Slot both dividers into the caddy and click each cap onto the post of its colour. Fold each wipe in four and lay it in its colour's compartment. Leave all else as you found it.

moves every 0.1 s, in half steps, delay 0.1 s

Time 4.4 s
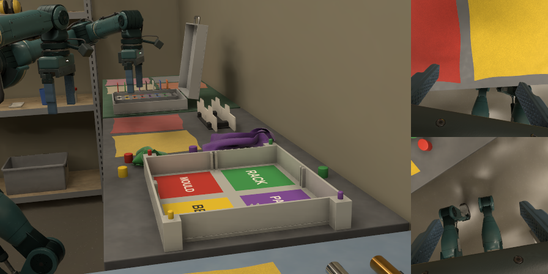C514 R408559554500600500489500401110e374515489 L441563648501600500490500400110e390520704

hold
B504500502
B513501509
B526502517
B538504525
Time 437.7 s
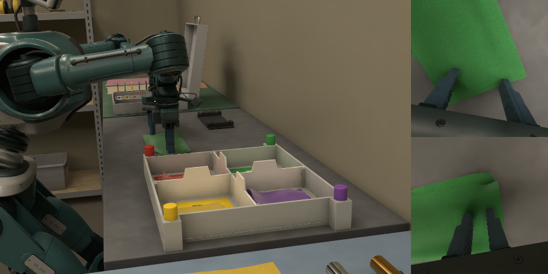C514 R471602596500600500519500402020e478525526 L461601646501600500413501550060e419533708

hold
L499508505
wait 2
R500500500 L499500503
R500490500 L500490500
R500482500 L500482500
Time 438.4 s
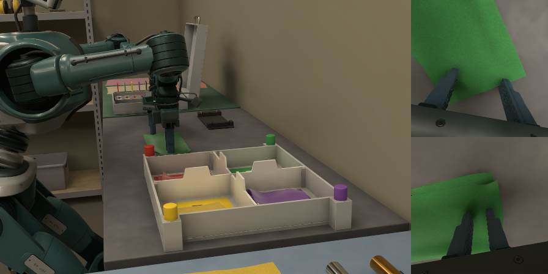C514 R470602596500600500519500402020e478525525 L461600646500600500413500550060e419533708

R499478498 L500476500
R500480500 L500476500
R499480503500500500507 L499478503
R498478504 L498474513e487482506
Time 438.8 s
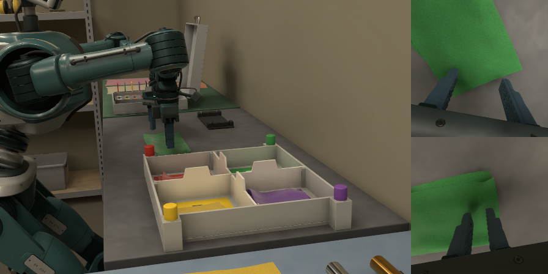C514 R471597596500600500519500402020e477523525 L461595646500600500413500550060e418531708

R494478509500500500517 L499468526
R491472517 L498456539
R490464522500500500516e495474519 L498448550498498501500
R489462528 L497452558500488500500
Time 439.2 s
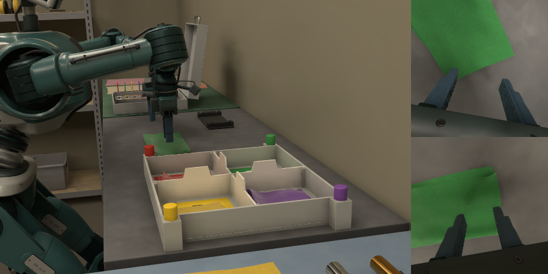C514 R469591599500600500519500402044e477519527 L460587653500600500413500550060e410527711

R488468531500500500511 L496464559500478500500
R488476535 L498472559500470500500
R487480541500500500507 L499478561500468500500
R486484543 L498480562500466500500
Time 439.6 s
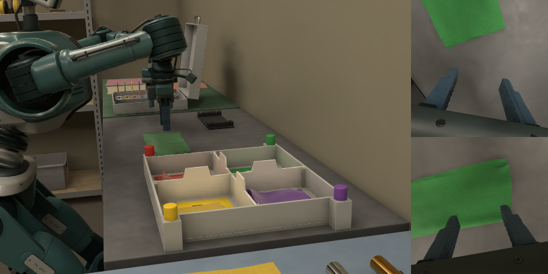C514 R467585606500600500519500402064e476516534 L460579666500600500406500534060e400527715

R487488545500500500508 L499480561500468500500
R487490545 L499480561501468502500
R487490545501500502504 L497482558501468502500
R491490536 L497484546502474499500
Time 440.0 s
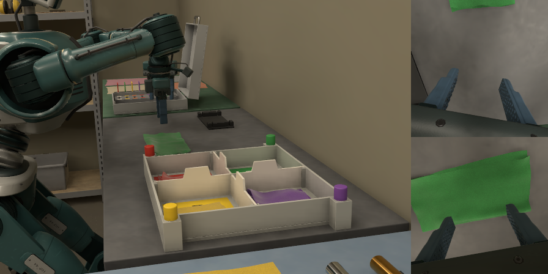C514 R464582616500600500519500402078e474516544 L459575679500600500400500510060e393529716

R494492525 L499488533502482499500
R496496512 L501494518500490500500
R498500504
L500500500
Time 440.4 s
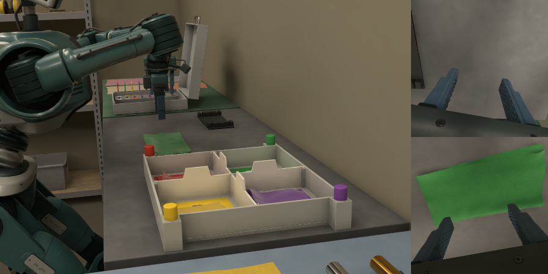C514 R463580621500600500519500402079e473516547 L459573686500600500400500498060e391529717

hold
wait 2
R503512498
R507526496
R512542493e505516497
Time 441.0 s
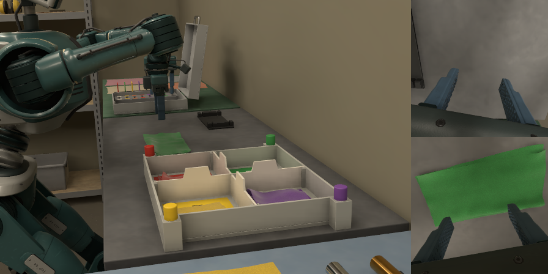C514 R463582620500600500519500402079e474517547 L459573686500600500400500498060e391529717

R514554492e506522499
R509558495e505526501
R505558497
R502548499
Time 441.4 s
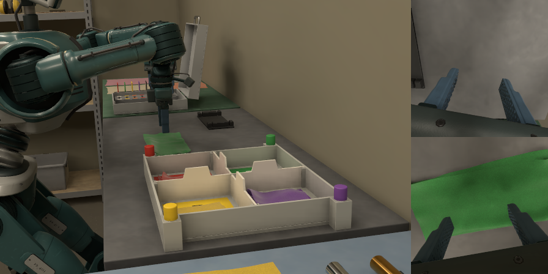C514 R465594619500600500519500402079e475523547 L459573685500600500400500498060e391529717

R500534500499500498500
R500522500
R500514500
R502510499
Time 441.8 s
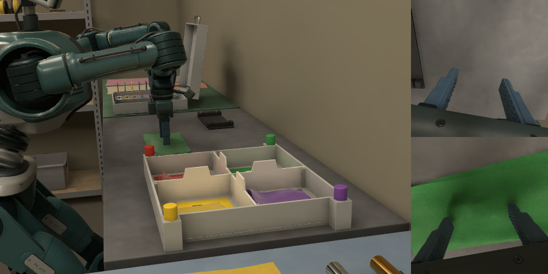C514 R465601619500600500519500402079e475526548 L459573686500600500400500498060e391529717

R500510500
R500510500
R500510500
R500512500
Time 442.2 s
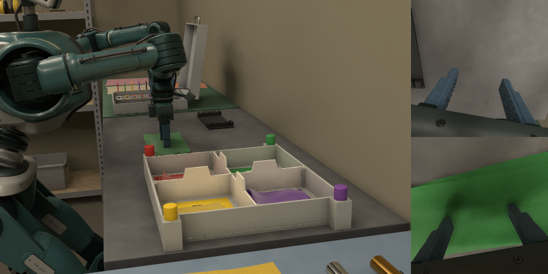C514 R465602619501600499519499402079e475526548 L459573685500600500400500498060e391529717

hold
hold
R500510500503500501495
hold
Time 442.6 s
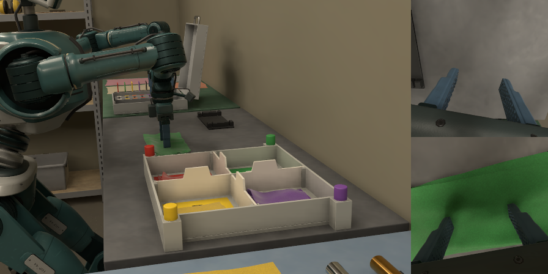C514 R465602619501600499519499402077e475526548 L459573685500600500400500498060e391529717

hold
hold
R498512501503500501496
hold
